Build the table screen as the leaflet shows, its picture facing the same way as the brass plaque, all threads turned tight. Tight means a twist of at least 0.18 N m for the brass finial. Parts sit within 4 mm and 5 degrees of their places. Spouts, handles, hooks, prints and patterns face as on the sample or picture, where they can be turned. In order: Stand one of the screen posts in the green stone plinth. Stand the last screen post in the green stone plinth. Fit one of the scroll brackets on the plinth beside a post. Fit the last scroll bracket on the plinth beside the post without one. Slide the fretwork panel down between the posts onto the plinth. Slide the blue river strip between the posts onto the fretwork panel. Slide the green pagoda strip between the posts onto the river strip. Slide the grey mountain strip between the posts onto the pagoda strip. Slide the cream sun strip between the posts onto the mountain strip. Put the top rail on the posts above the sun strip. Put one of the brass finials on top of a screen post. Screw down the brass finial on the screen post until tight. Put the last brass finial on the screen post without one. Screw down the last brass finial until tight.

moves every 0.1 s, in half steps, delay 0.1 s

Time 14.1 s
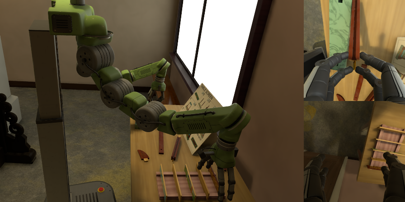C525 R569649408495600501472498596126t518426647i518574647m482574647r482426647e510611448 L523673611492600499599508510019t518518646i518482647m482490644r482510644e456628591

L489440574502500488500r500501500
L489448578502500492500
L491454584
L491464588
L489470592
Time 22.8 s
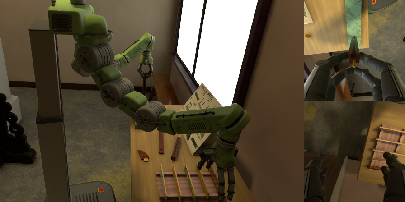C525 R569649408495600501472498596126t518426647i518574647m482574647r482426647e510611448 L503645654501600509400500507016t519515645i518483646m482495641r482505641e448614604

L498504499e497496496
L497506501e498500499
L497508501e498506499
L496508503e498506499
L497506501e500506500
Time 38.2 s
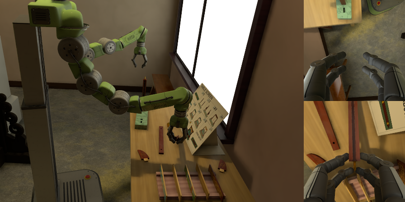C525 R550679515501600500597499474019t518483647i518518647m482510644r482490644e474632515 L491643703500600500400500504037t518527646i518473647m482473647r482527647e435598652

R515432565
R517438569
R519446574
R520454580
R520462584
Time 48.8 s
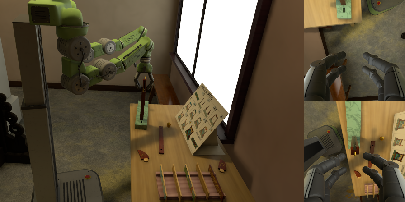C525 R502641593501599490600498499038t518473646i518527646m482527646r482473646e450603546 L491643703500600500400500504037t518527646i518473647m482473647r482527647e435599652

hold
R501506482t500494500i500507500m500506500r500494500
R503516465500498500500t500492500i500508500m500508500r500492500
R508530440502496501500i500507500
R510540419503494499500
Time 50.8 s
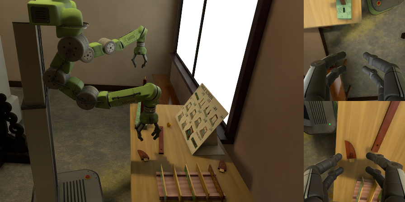C525 R511682514500600500596500527053t518465646i518534646m482534646r482466646e435630516 L491643703500600500400500504037t518527646i518473647m482473647r482527647e435599652

R495546454500496500500
R497538476
R498530492
R497518501
R497506501
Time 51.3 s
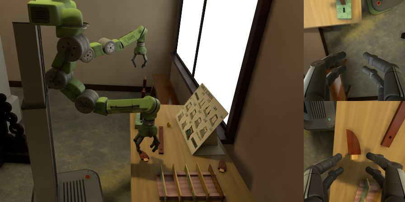C525 R511692506500600500595500530053t518465646i518534646m482534646r482466646e435634514 L491643703500600500400500504037t518527646i518473647m482473647r482527647e435599652

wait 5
R500498500
hold
hold
R498500499
R498502499
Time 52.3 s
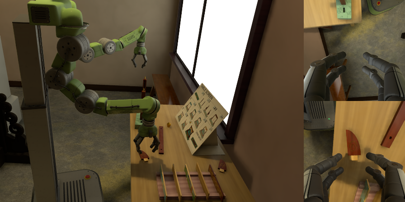C525 R511693506500600500595500530053t518465646i518534646m482534646r482466646e434635514 L491643703500600500400500504037t518527646i518473647m482473647r482527647e435599652

R497516501
R496534503500498500500
R495552504
R499558502501498498500
R499548502
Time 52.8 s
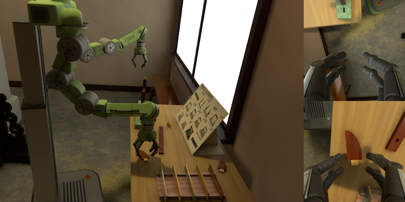C525 R511701507499600500595501531053t518465646i518534646m482534646r482466646e434637514 L491643703500600500400500504037t518527646i518473647m482473647r482527647e435599652

R498530499
R498514499
hold
hold
Ri500501500
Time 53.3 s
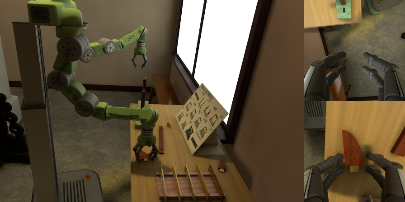C525 R511707507500600500595500531053t518465646i518534646m482534646r482465646e434639514 L491643703500600500400500504037t518527646i518473647m482473647r482527647e435599652

Rt500502500i500498500m500498500r500502500
Rt500508500i500492500m500492500r500508500
Rt500511500i500488500m500488500r500512500
Rt500511500i500488500m500488500r500512500
Rt500511500i500488500m500488500r500511500
R496502498t500501500i500498500m500496500r500505500
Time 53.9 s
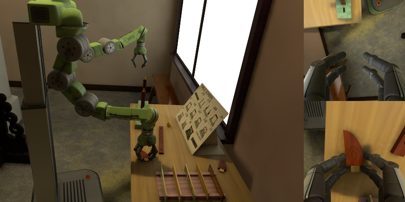C525 R511707507501600500595499531037t518474647i518527647m482523646r482476646e434639514 L491643703500600500400500504037t518527646i518473647m482473647r482527647e435599652

Rt500505498i500491497m500495498r500505498
Rt500511496i500483494m500490495r500510496
Rt500515495i500478493m500485494r500514494
Rm500488495
Rm500489496r500509496
hold
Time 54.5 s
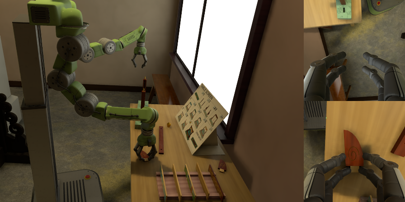C525 R511707507500600500595500531035t518474647i518526646m482517644r482484644e434639514 L491643703500600500400500504037t518527646i518473647m482473647r482527647e435599652

hold
R498484499 L508496486500506500500t500495500i500505500m500505500r500495500
R498470499 L517494468500514500500t500491498i500514496m500513497r500487497
R496462503496494500500 L532490445502530501500t500499500i500503500m500502500r500498500
R491464509488484500500 L542486423504542502500t500496499i500507498m500506498r500494498
R484470521481472501500 L547484410504552502500t500502501i500496501m500497501r500503501
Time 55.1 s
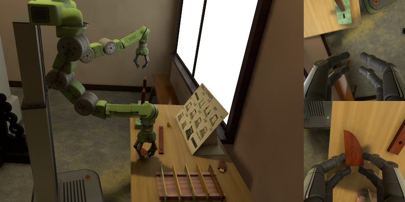C525 R510701508500600498594500534035t518474647i518526646m482517644r482484644e433638515 L496642695500600501402499519025t518522646i518481646m482480646r482520646e437598649

R478478531474462502500 L545486406503556504500i500497501m500498501
R477482538468454505500t500515495m500490497r500509497 L538486409502558501500
R479482543465448506500 L533488411502560501500
R481484542466448509500 L528490415504560502500
R485486540465448510500 L525492416504558502500
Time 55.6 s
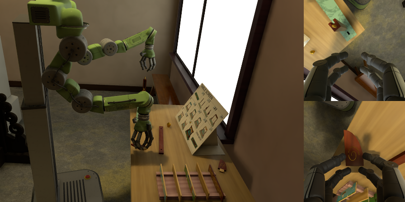C525 R505695516503596472574517565035t518475646i518526646m482517645r482484644e428636517 L507639671499600504425496566028t518522646i518478647m482478646r482522646e441596636

R488488539466448513500 L524492418503558499500
R491486538466450513500 L522492418503560499500
R492488535466450513500 L520494422503560499500
R495488534466450513500 L517494423503558499500
R497490535465452515500 L517496423503558499500
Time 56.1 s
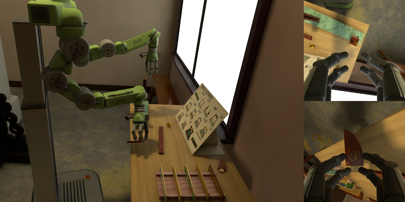C525 R503692525513583446535547581035t518475646i518526646m482517645r482484644e429633520 L513637650502600508469493595028t518522646i518478647m482478647r482522646e441595625

R500488534464454517500 L517496423503558499500
R501488532464454519500 L517498423503558499500
R502490530464454519500 L515498422502560496500e501510469
R503490529463456518500 L515496422502560496500
R505490528460456519500 L515498422502558496500
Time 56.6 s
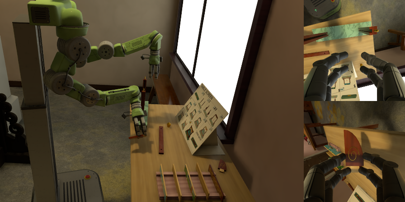C525 R504689533528565429492575566035t518475646i518526646m482517645r482484644e432631525 L519637630508599508522490597028t518522646i518478647m482478647r482522646e440596616

R508490527460458519500 L515500422502558496500
R509490525460458519500i500479493m500491497 L515502422502558496500
R510490524459460521500 L516504417499560497500
R510492524459460521500 L516504416499560497500
R512492525457462520500 L517506414500558496500
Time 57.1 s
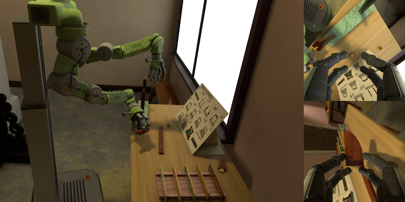C525 R507686540547544423459588525035t518475646i518526646m482517645r482484644e434630531 L524638609513599504569488571028t518522646i518478647m482478647r482522646e441597609

R513490523454462521500 L518508412498558495500
R514490521454462521500 L521510407498558495500
R515490519455464519500e499498511 L522514405497558496500e524510468
R515492518454466518500e499502506 L523516403497554496500e527506467
R515490518451466519500 L522518410497548496500
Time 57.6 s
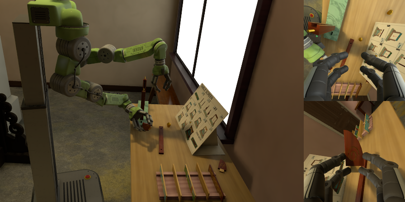C525 R512683546566523428444578473035t518475646i518526646m482517645r482484644e434630535 L530641585516599495595486527028t518522646i518478647m482478647r482522646e445597601

R515490518449466518500e496512495 L518514430497534496500
R515490518450468516500e492516489 L512508454499520497500e510500490
R517490519449470513500e493512487 L504502480499510497500e507494492
R520488518448470512500e497506489 Le503494499
R520488518446470511500e496502486
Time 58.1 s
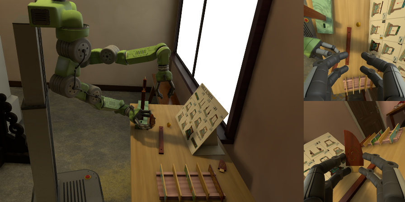C525 R518680551583504444448546428035t518475646i518526646m482517645r482484644e432633533 L534643571516598491599484504028t518522646i518478647m482478647r482522646e450596594

R520490518446470511500e492504482
R521488516446472511500t500516494m500492498r500508497e490510476 L497500501
R524488515445474509500e491510475
R525486516444474506500e491506475
R525484516443474505500
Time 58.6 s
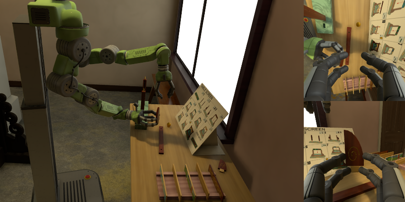C525 R524677557594491468467498405035t518475646i518526646m482517645r482484644e430634529 L534644571516598491599484504028t518522646i518478647m482478647r482522646e449596595

R526484519442474502500
R528484520440474501500
R531482519444476499500
R531480519449478497500
R525484516462484498500
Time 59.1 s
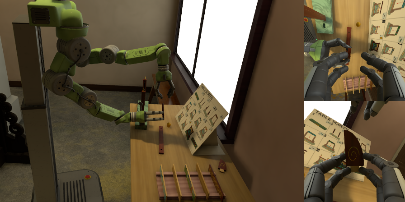C525 R532673562598483497488449415035t518475646i518526646m482517645r482484644e429634523 L534644571517598491599484504028t518522646i518478647m482478647r482522646e449596595

R518486512476490498500
R508492507489494499500
hold
hold
R497498501500500500500
